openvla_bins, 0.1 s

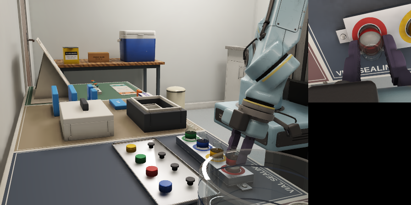R 176 115 622, -28 95 14, -33 -23 91, 28. Camera 308, 1 -97 -23

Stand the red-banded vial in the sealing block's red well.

128 130 129 128 128 128 0
